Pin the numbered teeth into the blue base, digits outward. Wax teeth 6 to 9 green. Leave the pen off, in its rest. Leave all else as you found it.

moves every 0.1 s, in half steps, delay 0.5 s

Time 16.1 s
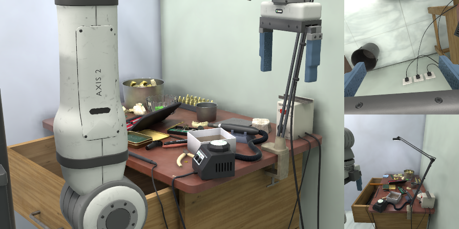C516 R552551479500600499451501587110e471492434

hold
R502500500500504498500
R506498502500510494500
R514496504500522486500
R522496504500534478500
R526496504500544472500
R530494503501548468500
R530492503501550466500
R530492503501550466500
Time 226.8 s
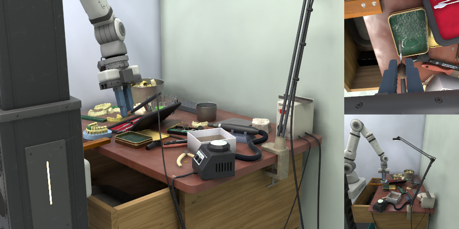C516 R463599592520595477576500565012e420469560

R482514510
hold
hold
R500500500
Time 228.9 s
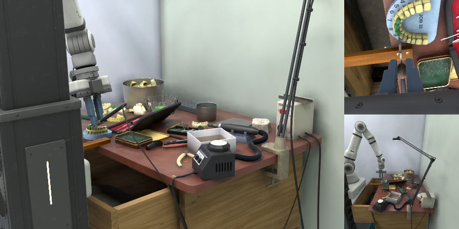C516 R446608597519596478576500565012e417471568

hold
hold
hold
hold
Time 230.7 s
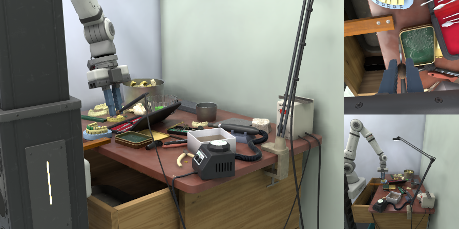C516 R464600591518596478576500565012e420469560

hold
hold
R500500500
hold
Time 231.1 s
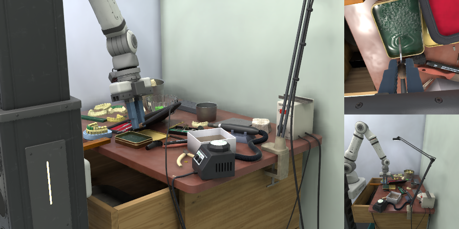C516 R477608586519596478576500565012e432473564

hold
R502504496
R506510492
R512516486
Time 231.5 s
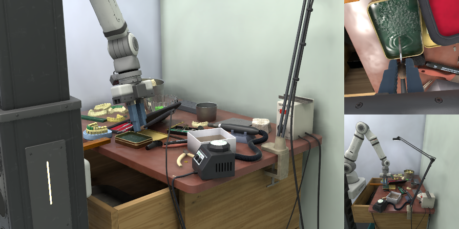C516 R477609586519596478576500565012e432474565

R514518484
R510516488
R504512496
R500508500
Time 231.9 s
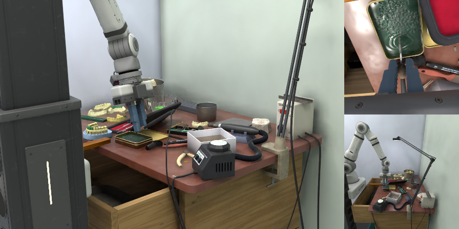C516 R478610585519596478576500565012e433474565

hold
hold
hold
R500500500
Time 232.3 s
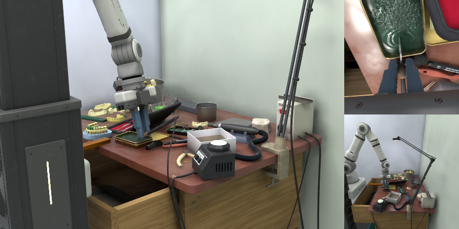C516 R480613583519596478576500565012e436475566

hold
hold
hold
hold
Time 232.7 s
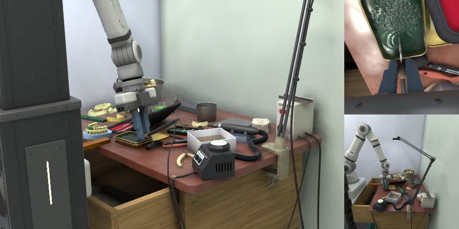C516 R480614583519596478576500565012e437476566

hold
hold
hold
hold
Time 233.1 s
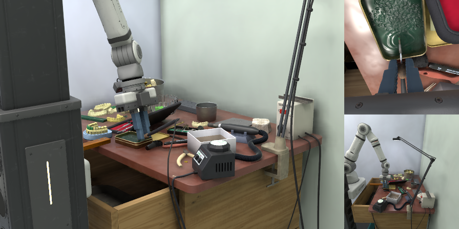C516 R480614583519596478576500565012e437476566

R500486500
R498466500
R492434504
R476418512
R441438531
R407474548
R387498558
R385502560
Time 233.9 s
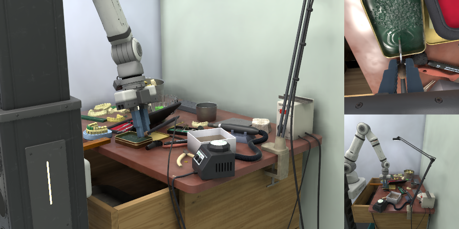C516 R480610583519596478576500565012e432473563

R389502556
R399504552
R425510537
R454516523
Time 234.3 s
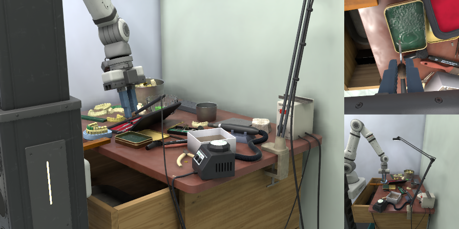C516 R469599588520595478576500565012e422469559

R480514512
hold
hold
hold
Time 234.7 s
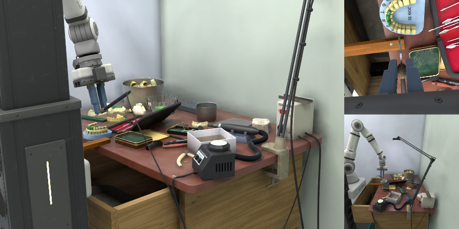C516 R445600601520595477576500565012e412469564

hold
R510506488
R520514474
R527520464
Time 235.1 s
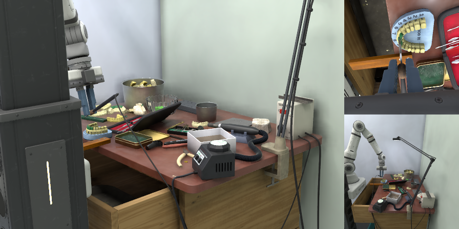C516 R441602603519596478576500565012e412469566

R527520464
R520518478
R508516492
R502510502
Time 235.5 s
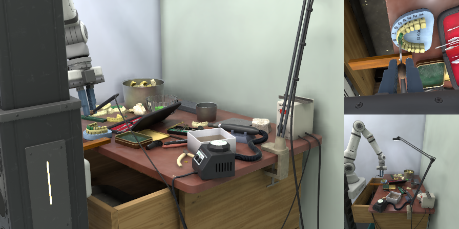C516 R442603601519596478576500565012e413469566

R500506504
R502502504
hold
hold
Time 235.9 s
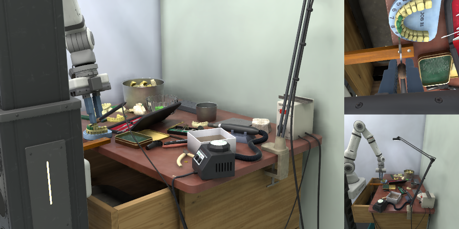C516 R446606596519596478576500565012e416470567

hold
R500500502
hold
hold
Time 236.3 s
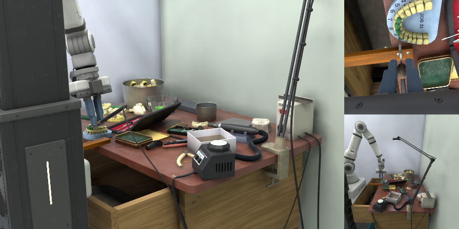C516 R447608596519596478576500565012e417471568

hold
hold
hold
hold
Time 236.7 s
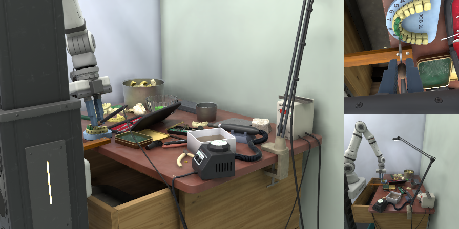C516 R447608596519596478576500565012e417471569

hold
hold
R496490502
R488482504
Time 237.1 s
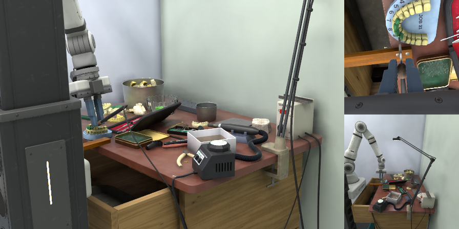C516 R447608597519596478576500565012e417471569

R474474520
R461474535
R463478537
R474486524
R488494512
hold
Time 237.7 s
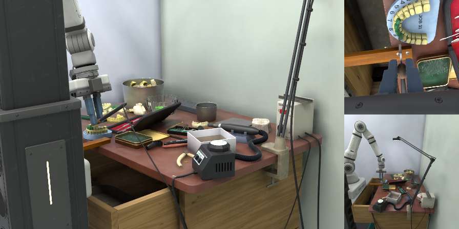C516 R446606597519596478576500565012e416470567

hold
hold
hold
hold
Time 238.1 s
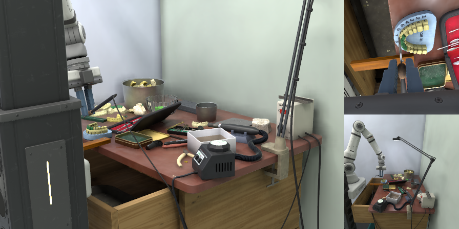C516 R439602603519596478576500565012e411469567

hold
hold
hold
hold
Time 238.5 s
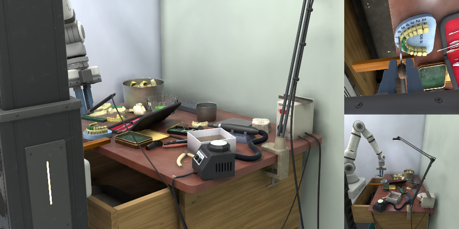C516 R439602604519596478576500565012e411469567

hold
R502490500496498492500
R504480500492494484500
R510468500488488472500
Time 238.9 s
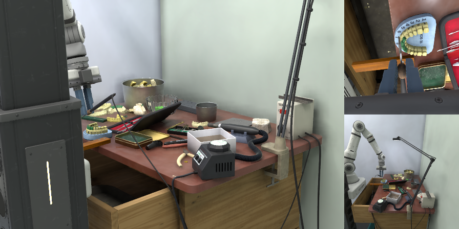C516 R439602604519596478576500565012e411469567

R518458500481484460500
R528450504479480454500
R538450507481480456500
R566456515489484468500
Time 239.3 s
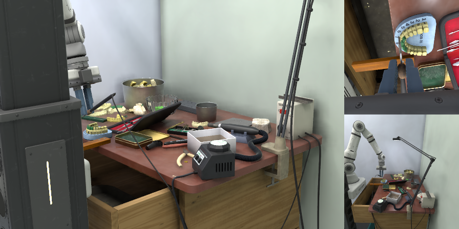C516 R439601604523595476575499566012e410469567

R594464524498488482500
R613474528502490490500
R615482528504490492500
R615486528504490494500
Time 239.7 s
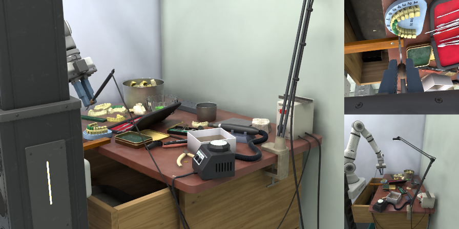C516 R443592604550582470565488575012e406469568

R617486528504490494500
R617488528504490494500
R617488528504490492500
R617486530504490492500
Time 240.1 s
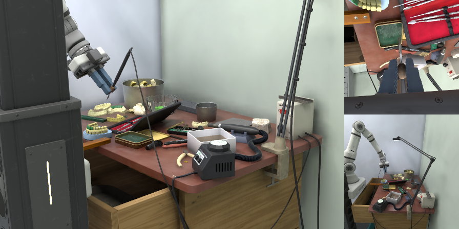C516 R462585609562574473557482580012e411470569

R617486528504490492500
R615486528504492494500
R617486528504490494500
R617486528504490494500
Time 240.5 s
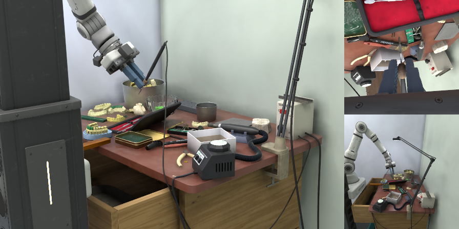C516 R482583614566572478551478583012e418472570

R616488526504490494500
R616488520506490494500
R618490514508492496500
R618490504512494502500
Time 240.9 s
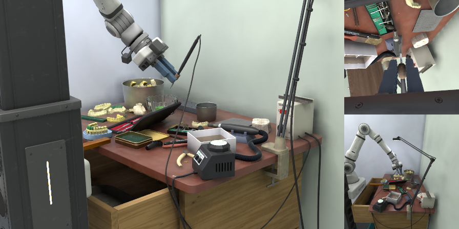C516 R509580621571569485544473586012e430477574

R618494496516494506500
R616494490518494508500
R614496486518494510500
R604500484520496512500
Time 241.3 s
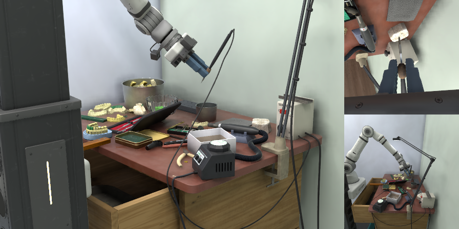C516 R529577625574567491538470587012e438481576

R590508480524498516500
R560514483530500521500
R534516487534500527500
R518518490537500531500
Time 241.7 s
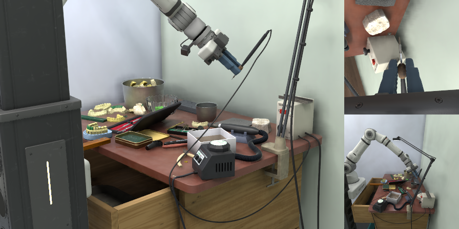C516 R553576625572570500536463586012e450487574

R516524490539500535500
R514528490541500537500
R512530494543500537500
R508524496539500531500
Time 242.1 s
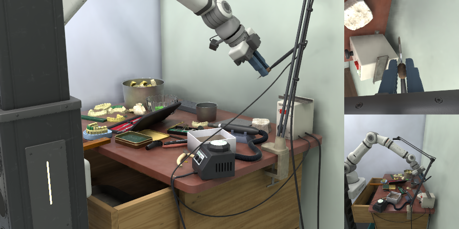C516 R570578621563577513540454579012e462493570

R504520500530500521500
R500512502518500514500
hold
hold
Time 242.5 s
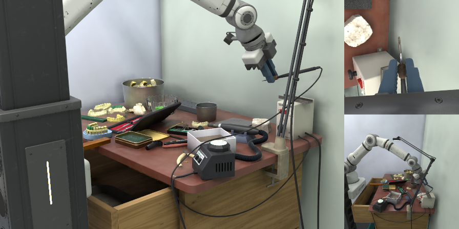C516 R574583619543584534553446566012e470498564

hold
R498512500
R500526500
R500530500
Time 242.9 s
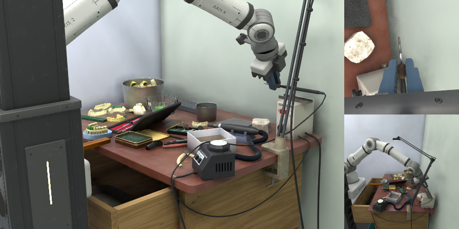C516 R575587619529581551563443554012e477504560

R500522500
R498512500
hold
R500500500
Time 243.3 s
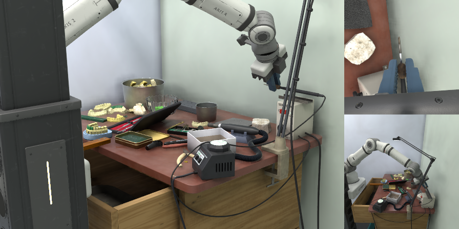C516 R575588619528581552563444553012e478505560

hold
R500498500500502500512
hold
hold
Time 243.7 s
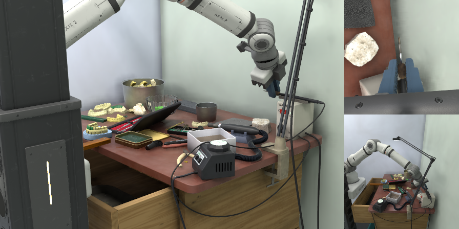C516 R575593619528581552563444553012e479507560

hold
R498498498
R496490492
R492478484500498500500
R484466472496494496500
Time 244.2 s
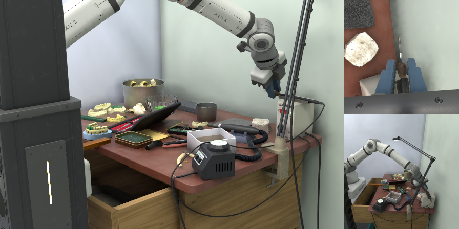C516 R575592619529581552563444553024e479507560

R475462462490490492540
R475474462478480486500
R477492466466470481500
R480506472460462475500
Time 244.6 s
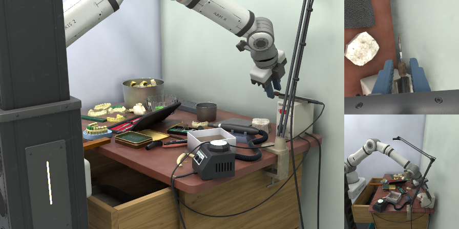C516 R574590617528581552563444553024e478505559

R482510472460462475500
R484514474460462475500
R488522478460462475500
R494526482460462475500
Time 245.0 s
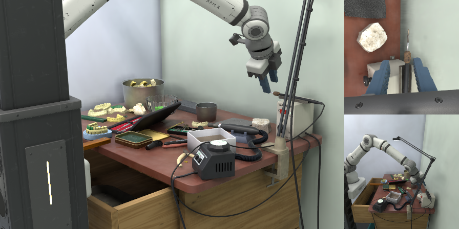C516 R570585611529584546553446565040e473499557

R498534486460462475500
R504540490460462475500
R506540494462464475500
R506532496470472481500
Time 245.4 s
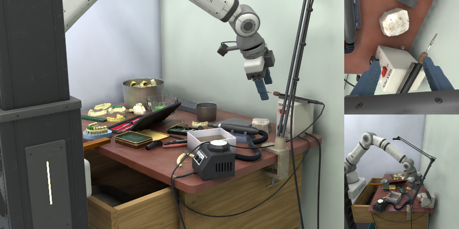C516 R566588605535589530523461589064e469494558

R502522498480482486500
R502510496490490492500
hold
hold
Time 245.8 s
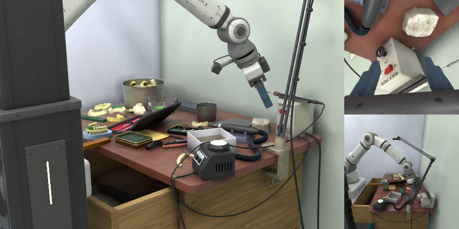C516 R567596602547587514489489599064e468495562

hold
R506506508
R514512516
R518514518
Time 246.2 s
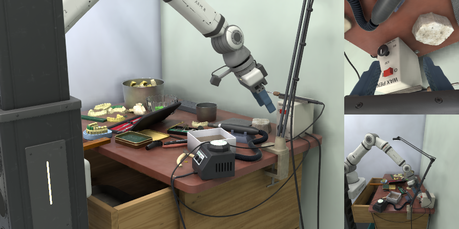C516 R567599602551585511480500598064e468496564

R516510516
R514506512
R512502512
R512498510
R514498512
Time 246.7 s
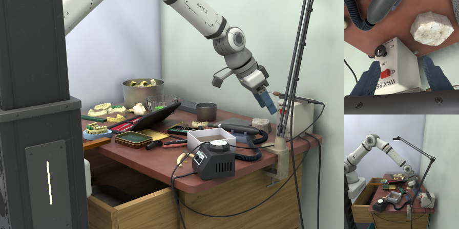C516 R569600604551585511480500598064e469498565

R512500506
R512500506500498498500
hold
hold
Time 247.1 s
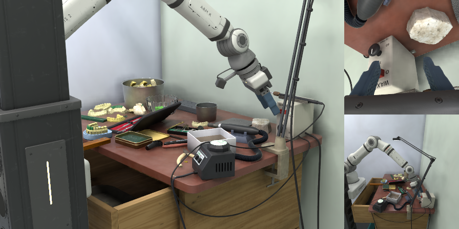C516 R571602606551585510480500598064e471501566

R500496496502496498525
R486488482
R463468465
R449448455500498498500
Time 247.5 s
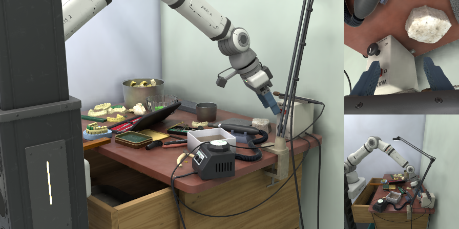C516 R572601606550586509482500598065e472502567

R455448463
R470464475
R486484488
hold
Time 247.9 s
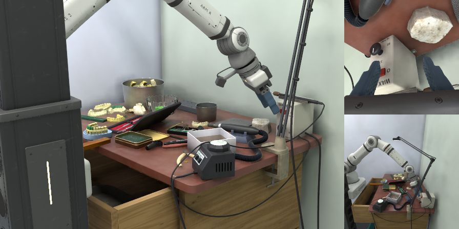C516 R569599603551586510481500598072e469497564

R500500500
R500500500
hold
hold
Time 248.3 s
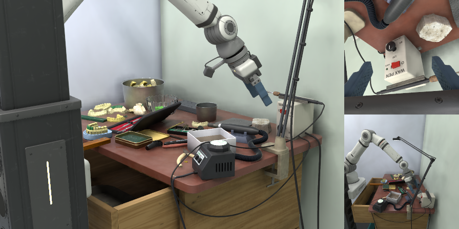C516 R562591597551585510480500598090e463490560

hold
hold
hold
hold
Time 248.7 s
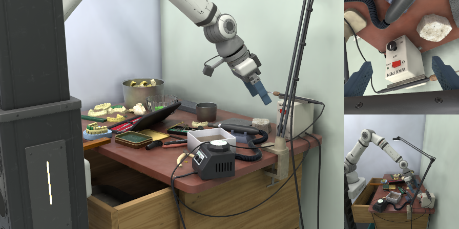C516 R562591597551585510480500598090e462489560

hold
hold
hold
hold
